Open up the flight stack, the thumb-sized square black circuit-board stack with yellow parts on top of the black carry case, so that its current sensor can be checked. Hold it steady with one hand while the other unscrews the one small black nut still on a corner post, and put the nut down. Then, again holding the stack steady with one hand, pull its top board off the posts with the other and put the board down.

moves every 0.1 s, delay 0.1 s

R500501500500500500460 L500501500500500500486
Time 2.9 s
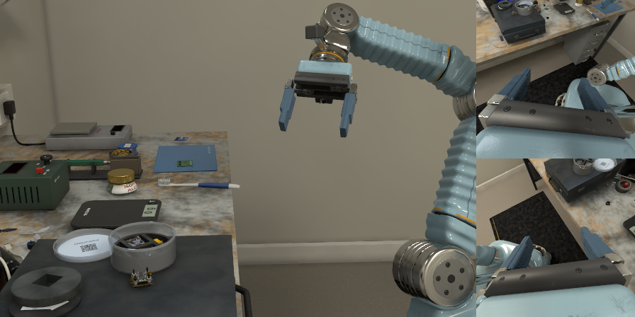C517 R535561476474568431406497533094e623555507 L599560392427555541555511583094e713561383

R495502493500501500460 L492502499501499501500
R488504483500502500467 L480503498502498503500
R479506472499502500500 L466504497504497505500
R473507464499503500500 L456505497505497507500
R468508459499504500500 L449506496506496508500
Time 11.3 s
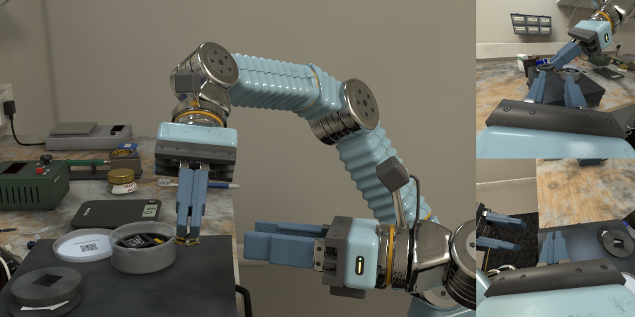C517 R490568388497561421401488494003e550556485 L506569385404500528527518594038e637551390

R516490498496482505500 L493502505492500503500
R515491499496484505500 L492501504493500503500
R512492500496486503500 L490501505494500502500
R507495500498491502500 L485501506496500501500
R504498499 L481499507
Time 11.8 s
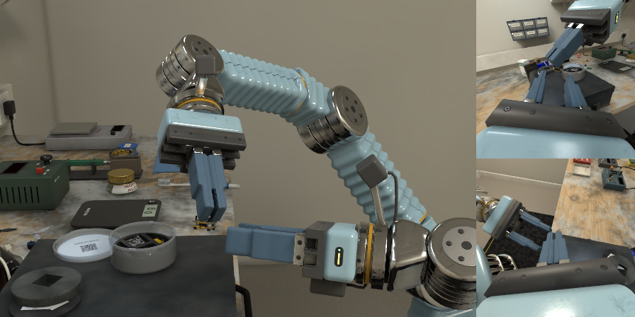C517 R497563388517556419408479466003e544560483 L501570388404500528526532591038e633553392

L482499506
L486500505
hold
hold
hold
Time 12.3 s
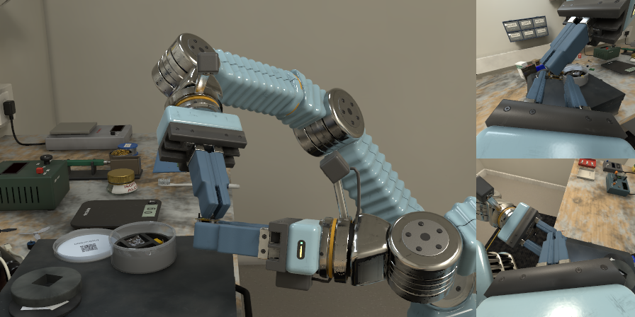C517 R497562388519555419410478463003e543560482 L493570390404501528526534590038e626556394

L501500500
hold
L501500500
hold
L501499500500500501475
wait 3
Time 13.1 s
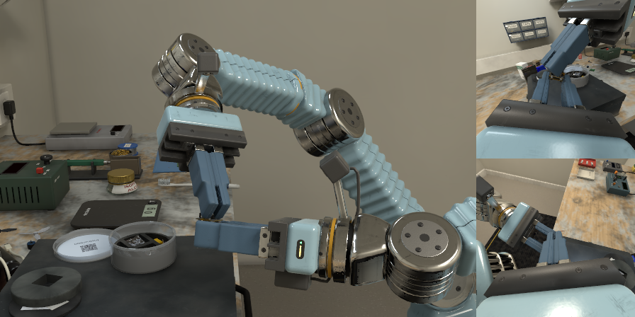C517 R497562388519555419410478463003e543560482 L493570390404500528526534590026e626556394

hold
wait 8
L502500500500500500510
L502500500500500500505
hold
hold
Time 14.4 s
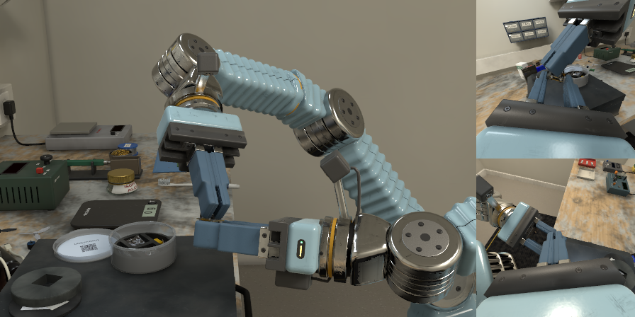C517 R497562388519555419410478463003e543560482 L493570390404500528526534590031e626556393

R501501501500498500500
R502501501500494502500 L501500499
R502501500501492503500
R502500500501493503500
R502500500500496501500
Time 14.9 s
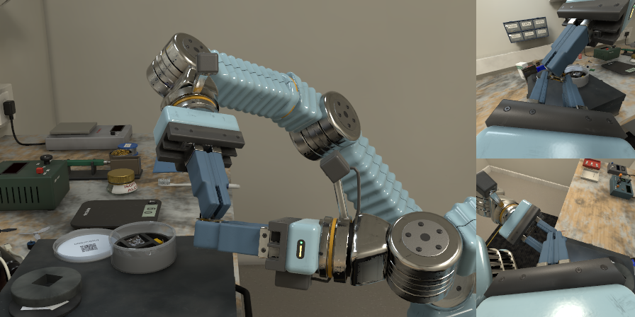C517 R498562388523556421413476457003e541562480 L493570390404500528526534590031e626556393

R502500501500498500500 L501500500
hold
R501501500
hold
hold
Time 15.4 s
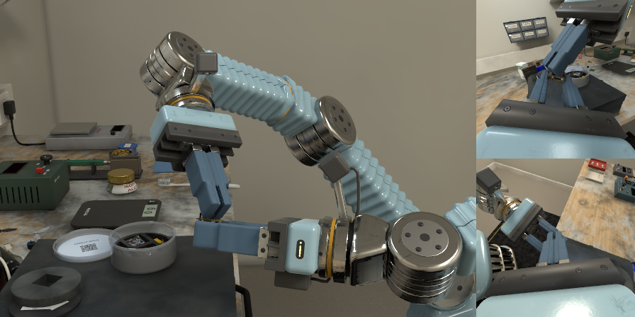C517 R498562388526557422415476454003e539563479 L493570390404500528526534590031e626556393

hold
L501501500500500500482
hold
hold
hold
hold
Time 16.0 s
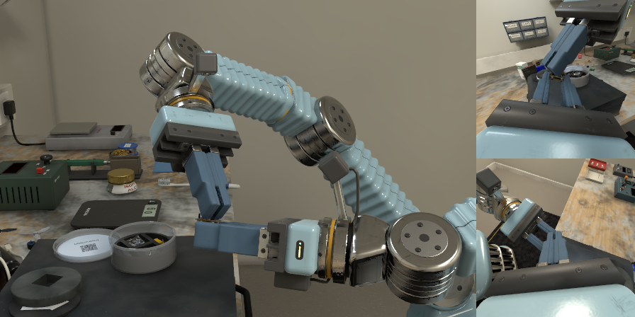C517 R498562388526557422415476454003e539563479 L493570390404500528526534590024e626556393

hold
R502500501500500501510
R502500501500500501506
hold
hold
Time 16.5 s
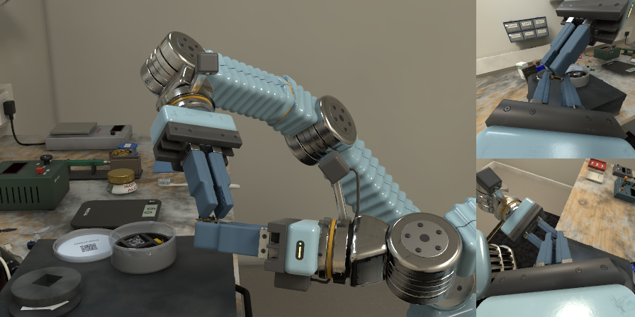C517 R498562388526557422415475454013e540563479 L493570390404500528526534590024e626556393

hold
hold
R501500500501502500500 L502500500498500501500
R501499500502505501500 L502500500495500501500
R502498501503508503500 L501499500492500502500
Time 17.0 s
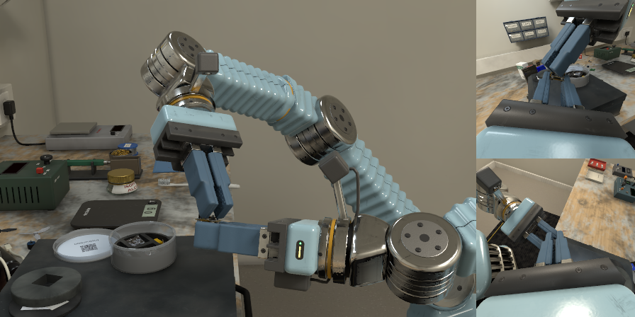C517 R498562388525557422414475455008e540563479 L493570390404500528526535590024e626556393

R502499501504512505500 L501499500490500503500
R501500502505515505500 L501500499488500504500
R501500502506517505500 L501500499487500504500e498500506
R501500501506517504500 L501500499486500504500
R501501501506517503500 L501500500486500504500
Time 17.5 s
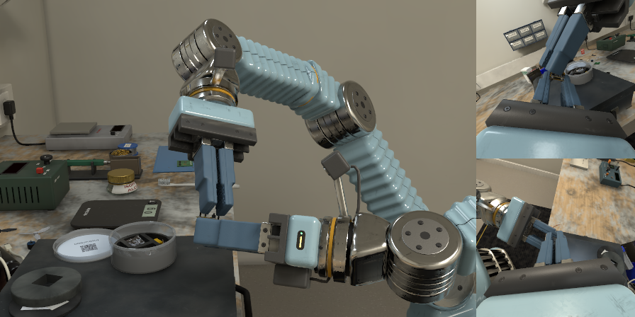C517 R498562388504564423408472472008e550556483 L493569390404500528524552582024e625556395

R500502501505516502500 L501500499487500504500
R500501501504514501500 L501500500490500504500
R501501501503510501500 L501500500493500503500
R501502500502507501500 L502500500495500502500
L502500500497500501500
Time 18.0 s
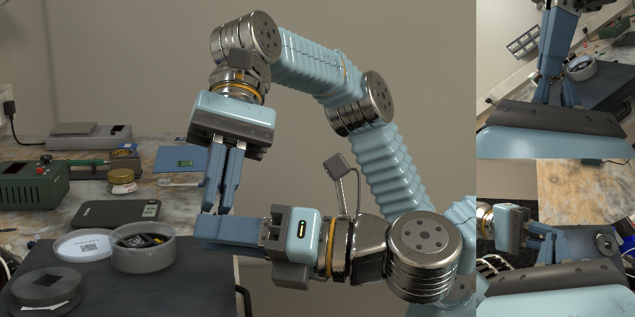C517 R497562389484570431405471493008e557552484 L492569389404500528520569570024e625556396

hold
L501500500
hold
hold
R501500500500500500492
hold
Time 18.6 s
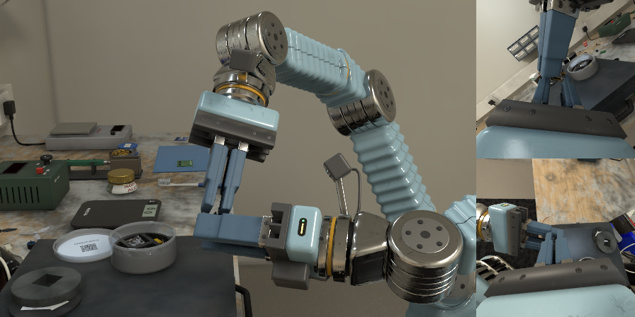C517 R497563389481570432405470496008e558552484 L493569389404500528520571568024e625556396

hold
hold
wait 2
R503502500504486514500
R505503501508472528500
R506503501510464535500
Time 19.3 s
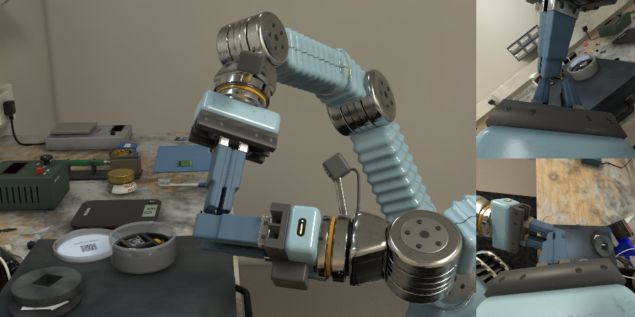C517 R498563389481571432410460483003e558552484 L492569389404500528520570568024e625556396

R505503502511464535500
R504504502511464535500
R504504503511463535500
R503504504510463535500
R502504504510466533500 L501500500
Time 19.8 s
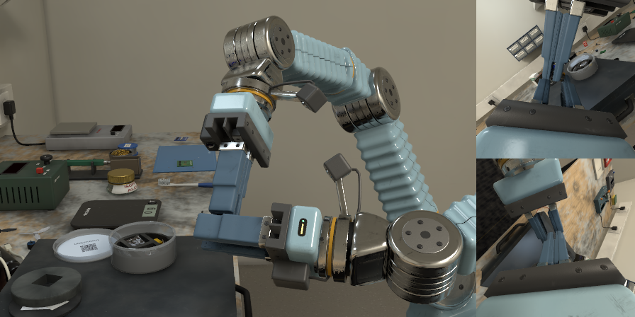C517 R499564390481571432476429434003e560551486 L493569389404500528520571568024e625556396

R502503502507478521500
R501502501503493506510
R501500499496514486506
R501498498491532469500
R501497497489541460500e492503498
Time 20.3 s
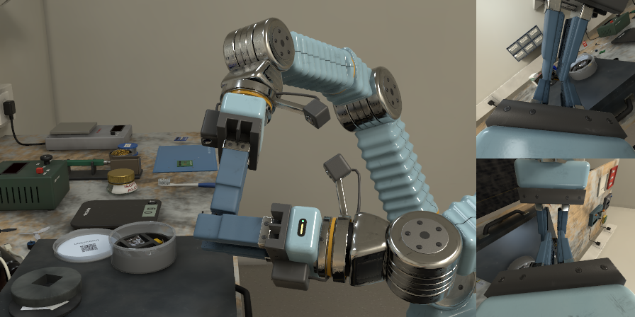C517 R499565390481571432492430429008e561551486 L493569390404500528520571568024e625556396

R500497497488543459500
R498497498488543459500
R499497497488542459500
R497498498488543459500
R496498500488543459500
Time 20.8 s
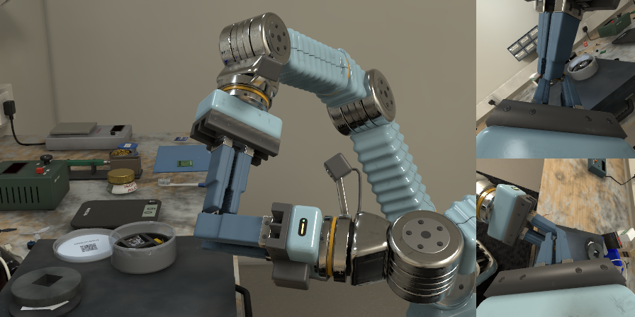C517 R498563389481571432411459482009e558552485 L493569389404500528520570568024e625556396

R496499501488543460500
R496500501489540462500
R498501502493526475500
R501502501498508492491
R504502501505486514500
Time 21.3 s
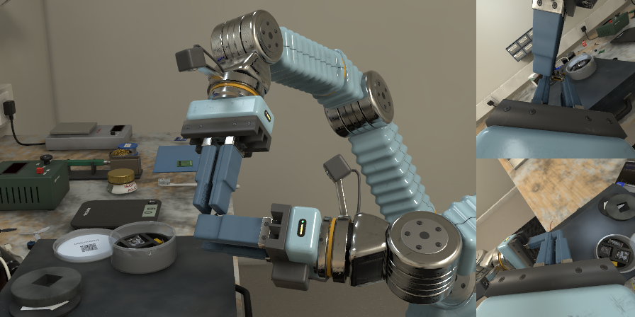C517 R495562389481570432410516541008e557552483 L493570390404501529521571568024e625556396

R506502500509469531500
R507502500512459540500
R507503501513456542500
R506504502513457541500
R505504503513457542500
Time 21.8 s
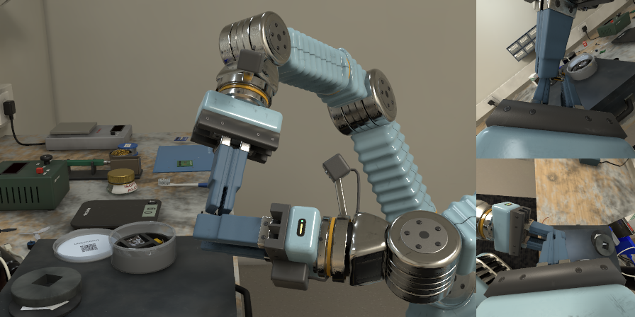C517 R498563388481570432410460484003e558552484 L492569390404500528520571568024e624556396

R504505504513456542500
R503505505513456542500
R501505505513457542500
R501504505512459540500
R500503504508473527500
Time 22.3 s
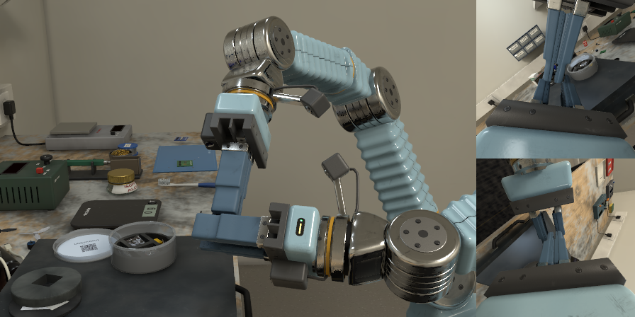C517 R500565390481571432488430430003e560551486 L492569390404500528520571568024e624556396

R500501502503491510510
R499499499496515487506
R500498497491532470500
R499498497489541461500e493504498
R500497497488542460500
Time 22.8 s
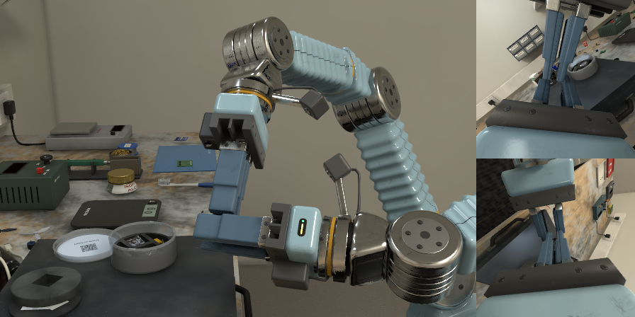C517 R499564389481571432472430435008e560551486 L493569389404500528520571568024e625556396

R498497498488543459500
R499497498488542459500
R496498499488543459500
R496498500488543460500
R497499501488544459500
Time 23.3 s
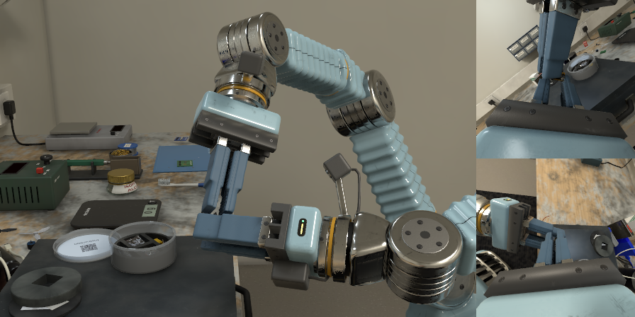C517 R497563389481571432404471497008e558552484 L492569389404500528520570568024e625556396

R497500501489540461500
R498501501493526475500
R500502501498508492491
R503502501504486514500
R505501500509468531500
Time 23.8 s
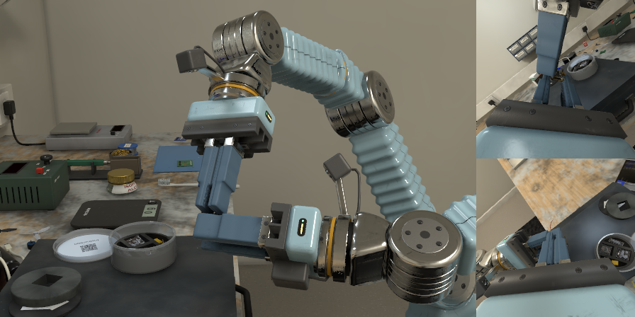C517 R496562389481571432409513539004e557552483 L492569389404500528520571568024e625556396

R507501500512459540500
R507502500512458541500
R506503501512458541500
R506503502513457541500
R505504503513457540500
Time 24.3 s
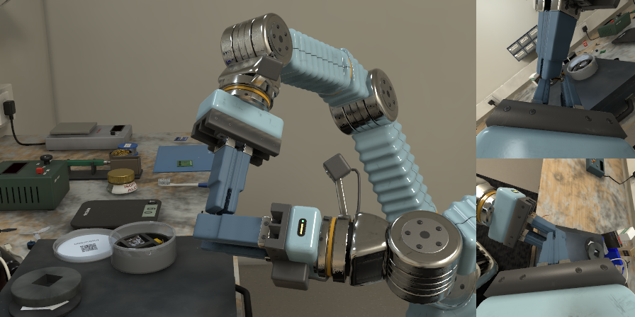C517 R498563389480570432420448469003e559552485 L492569389404500528520571568024e625556396

R504505504513457541500
R503505504512457541500
R502504505511460538500
R501503503508474525500
R501501501503492508510
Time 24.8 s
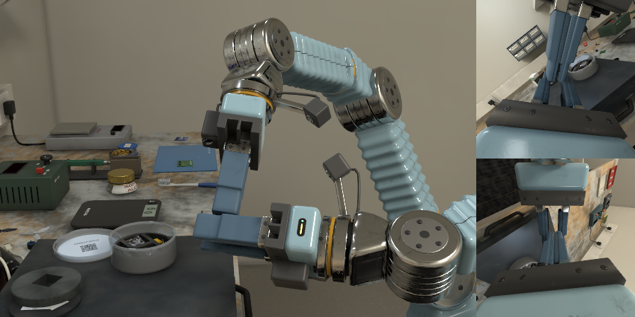C517 R500565390481570431506431428003e561551486 L492569390404500528520571568024e625556396

R501499499496515486505
R501498498491532469500
R501498497489541461500e493503498
R499497497488544459500
R497497498488543460500
